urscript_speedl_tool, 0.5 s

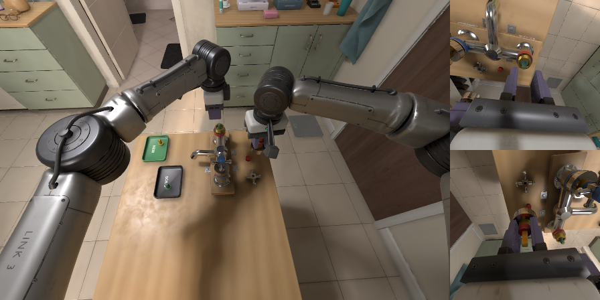R 102 409 306, 0 100 0, -99 0 -16, 21. L -34 410 425, 0 100 0, -7 0 100, 26. Base. Camera 587, 0 83 56, 100 0 0

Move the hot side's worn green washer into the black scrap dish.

speedl(in_tool([0.002, -0.002, -0.001, 0.00, 0.00, 0.00]), a=5) # right
rq_move(255) # right
speedl(in_tool([-0.024, 0.000, 0.031, 0.01, 0.00, 0.00]), a=5) # left
rq_move(183) # left
set_base([0.000, 0.000, 0.000])
